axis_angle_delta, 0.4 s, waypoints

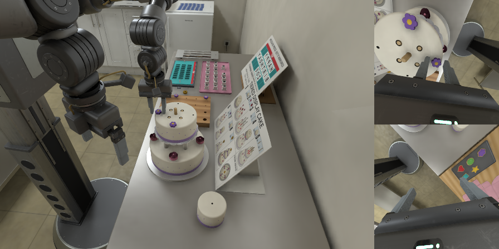R 431 -291 1213, 0 0 -100, 91 -42 0, 110. L 446 48 1058, 0 0 -100, -99 -12 0, 34. Base. Camera 670 -595 1579, -13 74 -66, 98 17 0

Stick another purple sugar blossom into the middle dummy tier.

right position: 0.0 0.0 0.0
left position: 0.0 0.4 2.2; rotation: -0.57 -0.29 -0.77 0.5
base: 0.0 0.0 0.0
